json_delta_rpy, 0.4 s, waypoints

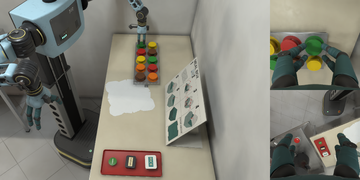R 269 -392 373, 0 0 -100, 0 100 0, 112, tips 19 -66 131, 19 66 131, -19 66 131, -19 -66 131. L 263 541 73, 0 0 -100, -39 92 0, 36, tips 18 23 131, 19 -29 131, -19 -28 131, -19 27 131. Base. Camera 814 -712 1134, -28 58 -76, 90 44 0

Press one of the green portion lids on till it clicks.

{"right": {"position": {"x": -0.3, "y": -0.7, "z": -0.1}}, "left": {"position": {"x": 1.6, "y": -4.4, "z": -24.6}, "grip": 0.16, "thumb": {"thumb_x": 0.0, "thumb_y": -5.9, "thumb_z": -0.2}, "index": {"index_x": 0.0, "index_y": 12.5, "index_z": 0.0}, "middle": {"middle_x": 0.0, "middle_y": 10.9, "middle_z": -0.1}, "ring": {"ring_x": 0.0, "ring_y": -10.4, "ring_z": 0.0}}, "base": {"forward": -0.1, "left": 0.0, "turn_left": 0.0}}
